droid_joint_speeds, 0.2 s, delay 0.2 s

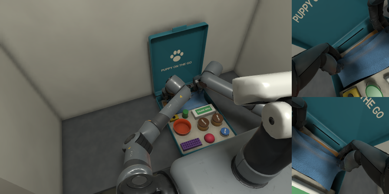R joints 23 41 -28 95 33 -74 34, 605 -272 84, -20 0 -98, 98 -3 -20, 2, tips 17 41 122, 25 60 124, 6 59 124, -14 43 56. L joints 49 3 -55 68 19 -78 62, 600 -95 81, -20 1 -98, -98 2 20, 3, tips 17 -41 121, 25 -62 125, 6 -59 123, -14 -43 56. Torso joints 703. Base. Camera -11 202 930, 63 -15 -76, -34 -94 -9

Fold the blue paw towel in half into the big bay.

[0.07, -0.05, -0.04, -0.14, 0.04, -0.01, -0.04, 1.00, -0.003, 0.005, -0.002, 0.000, 0.000, 0.000, 0.000, 0.000, 0.000, 0.000, 0.000, 0.000, 0.04, -0.04, 0.04, -0.15, 0.10, 0.07, -0.07, 1.00, 0.000, 0.000, 0.000, 0.000, 0.000, 0.000, 0.000, 0.000, 0.000, 0.000, 0.000, 0.000, 0.000, 0.000, 0.000, 0.00]
